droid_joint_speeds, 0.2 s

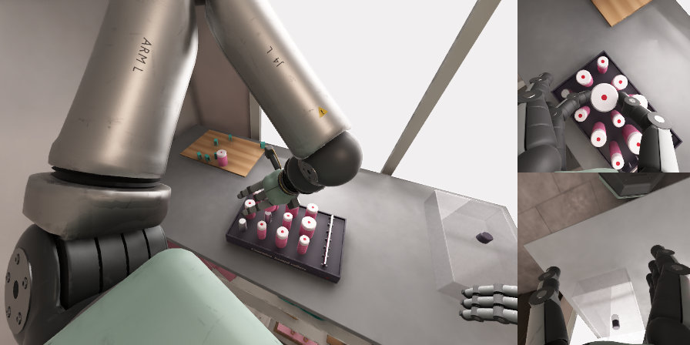R joints 129 48 -124 122 -74 20 69, 452 -254 149, 0 0 -100, 0 100 0, 126, tips 0 -75 145, 23 74 147, 0 74 147, -23 74 147. L joints 139 17 -133 138 -74 11 -14, 413 263 160, 22 49 -84, 91 -42 -1, 33, tips 0 27 145, 23 -78 145, 0 -24 146, -23 -84 143. Torso joints 638. Base. Head 40 44. Camera 116 52 589, 55 47 -69, 65 -76 0

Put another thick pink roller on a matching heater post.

[0.01, 0.01, 0.00, 0.01, 0.00, 0.00, 0.00, 0.00, 0.000, 0.000, 0.000, 0.000, 0.000, 0.000, 0.000, 0.000, 0.000, 0.000, 0.000, 0.000, -0.09, -0.08, 0.03, 0.10, 0.03, -0.05, 0.24, 0.86, 0.000, 0.000, 0.000, 0.000, 0.000, 0.000, 0.000, 0.000, 0.000, 0.000, 0.000, 0.000, 0.000, 0.000, 0.000, 0.00, 0.00, 0.00]
